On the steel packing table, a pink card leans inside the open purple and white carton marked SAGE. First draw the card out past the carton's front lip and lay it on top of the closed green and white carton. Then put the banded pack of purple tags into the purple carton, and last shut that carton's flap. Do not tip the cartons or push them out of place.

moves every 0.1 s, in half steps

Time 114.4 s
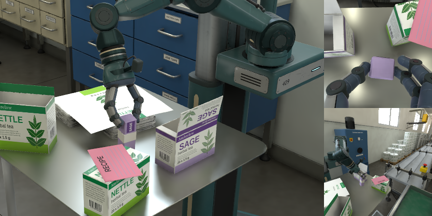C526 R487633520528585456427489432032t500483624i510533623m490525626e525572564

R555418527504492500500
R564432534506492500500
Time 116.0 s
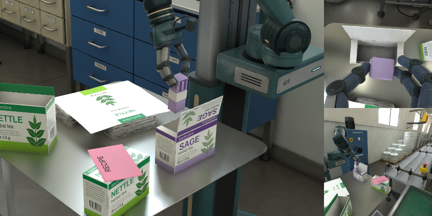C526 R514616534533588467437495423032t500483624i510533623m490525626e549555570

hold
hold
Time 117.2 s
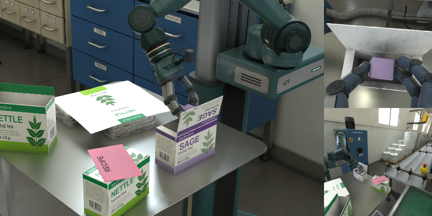C526 R520636531550578462439500420032t500483624i510533623m490525626e540563567

R503542501
R503530501
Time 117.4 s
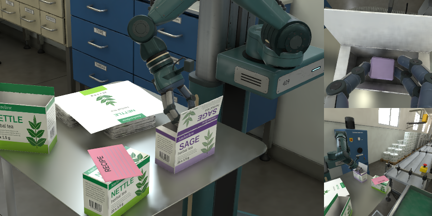C526 R520641531550578462439499420032t500483624i510533623m490525626e538566567

R503520501
hold
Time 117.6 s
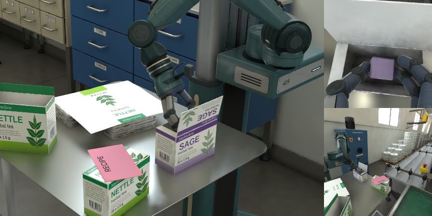C526 R520643531549578462439499420032t500483624i510533623m490525626e537567566

hold
hold
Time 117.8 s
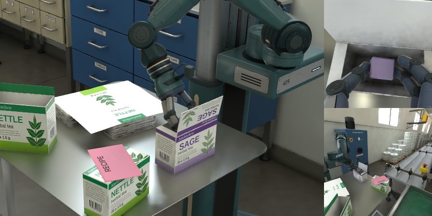C526 R520644531549578462439499420032t500483624i510533623m490525626e537567566

Rt500501500m500498500
R500498500t500501500m500499500
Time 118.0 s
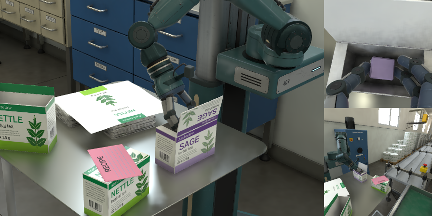C526 R520644531549578462439499420032t500483624i510533623m490525626e538567566

R500496500t500498500i500502500m500502500
R501496502t500497500i500503500m500503500
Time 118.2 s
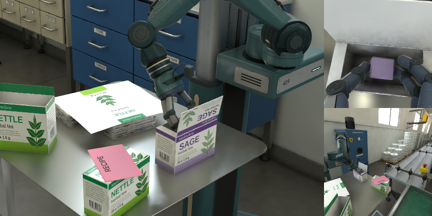C526 R520643531549578462439499421033t500482625i510533623m490526626e537567566

R503488501t500496499i500505500m500504499
R503478501t500490499i500508500m500506499
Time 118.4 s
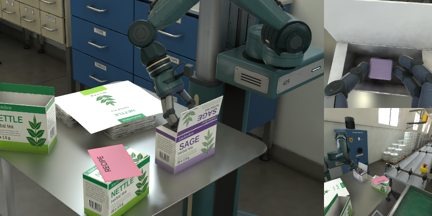C526 R519642531549578462439499421037t500480624i510536623m490528626e538566566

R503464501504502505500t500481498i500515500m500511498
R503452501508502509500t500482498i500514500m500511498
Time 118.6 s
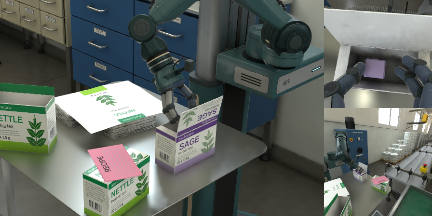C526 R519639531548579463439500421050t500472624i510542623m490532625e540564567

R504440500514504518500i500508500m500507499
R506434498521506524500t500495499i500500499m500503499
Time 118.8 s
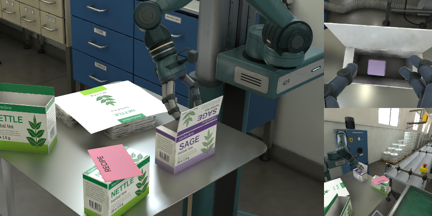C526 R519632531542584466438500422068t500462622i510550623m490538624e545560567

R507436495524508527500i500496500
R511442491525508528500i500494500m500500499
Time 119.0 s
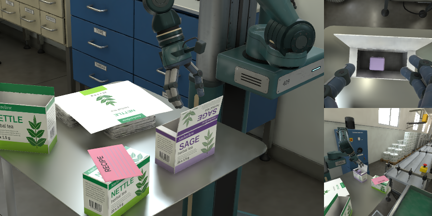C526 R520625531532591473435500424068t500461622i510548623m490539624e552556567

R524462475525508528500i500494500
R536482457524506527500i500493500
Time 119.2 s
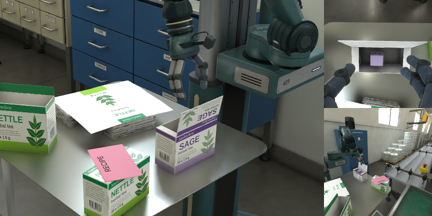C526 R522621528521596481433500426066t500461622i510544623m490538623e559553566

R545494448524506527500i500494500
R545504448524508527500
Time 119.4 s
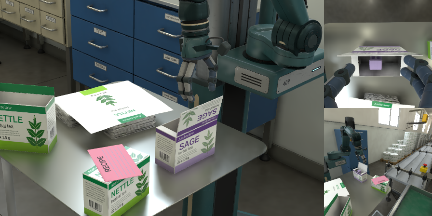C526 R526620523511599490431500427065t500461622i510541623m490538623e565553563

R534528462517506521500
R515552483512504512500
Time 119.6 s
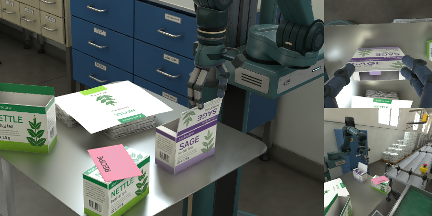C526 R530623518502600498430500429064t500461622i510539623m490538623e569554559

R485546515
R461528541
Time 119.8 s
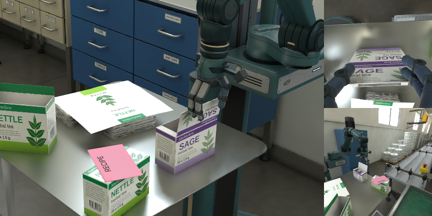C526 R529629519500600500429500430064t500461622i510539623m490538623e568555558

R454520550
R457522547
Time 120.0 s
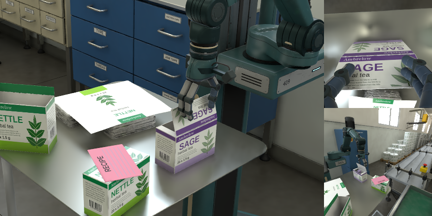C526 R524631524500600500429500430064t500461622i510539623m490538623e565555560

R467526536
R480526524
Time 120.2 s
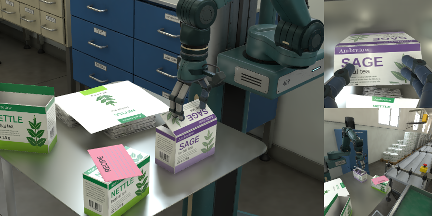C526 R520634528500600500429500430064t500461622i510539623m490538623e563556560

R488522514
R495518509
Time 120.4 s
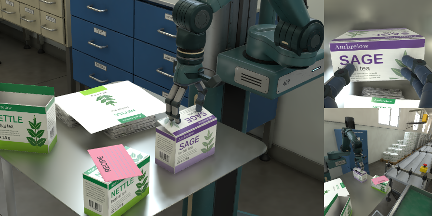C526 R518637530500600500429500430064t500461622i510539623m490538623e561557560

R498514505
R499510503
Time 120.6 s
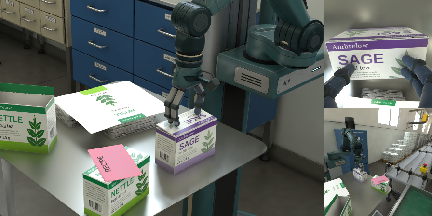C526 R518638530500600500429500430064t500461622i510539623m490538623e560557560

R499506503
R501504502
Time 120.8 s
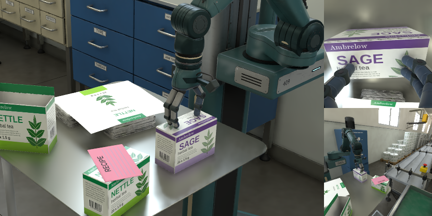C526 R518639530500600500429500430064t500461622i510539623m490538623e560557560

R501502502
hold
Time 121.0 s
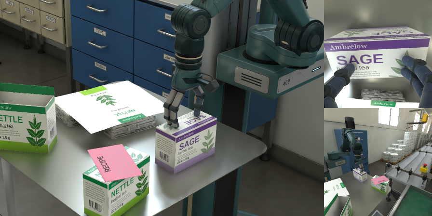C526 R518639530500600500429500430064t500461622i510539623m490539623e560557560

R501502502i500499500
hold
R501498502t500495500i500505500m500505500
R501478502t500487500i500515500m500515500
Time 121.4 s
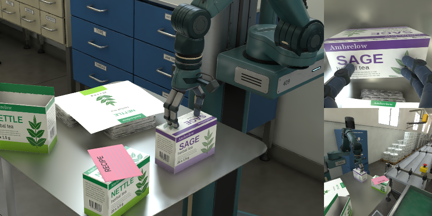C526 R518639530500600500429500430065t500460622i510539623m490539623e560557560

R503452503i500515500m500514500
R508430509i500509500m500509500
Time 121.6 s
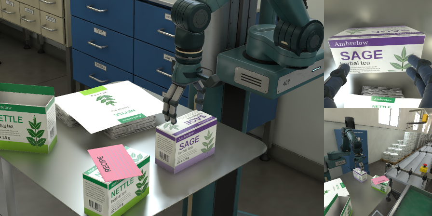C526 R518634530500600500429500430084t500451622i510550623m490549623e562556561

R514418518i500502500m500502500
R522418532
